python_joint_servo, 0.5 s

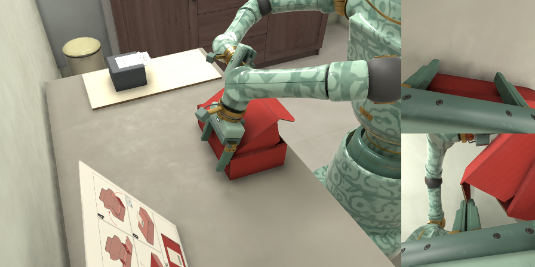R joints 79 57 -78 102 -23 54 -54, 521 -99 134, -1 100 1, 47 1 -88, 1. L joints 119 7 -119 61 -98 68 34, 709 53 49, 33 -6 -94, -2 -100 5, 104. Torso joints 171. Base. Camera 952 689 703, -24 -72 -66, -94 34 -3
right.servo_j([1.382, 0.988, -1.360, 1.773, -0.403, 0.948, -0.939])
right.gripper.move(0.001)
left.servo_j([2.080, 0.120, -2.074, 1.073, -1.708, 1.189, 0.595])
left.gripper.move(0.104)
torso.move(0.171)
base.move(0.000, 0.000, 0.000)

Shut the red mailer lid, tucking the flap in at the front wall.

right.servo_j([1.246, 0.908, -1.186, 1.667, -0.572, 1.015, -1.557])
right.gripper.move(0.000)
left.servo_j([2.079, 0.120, -2.076, 1.079, -1.712, 1.187, 0.602])
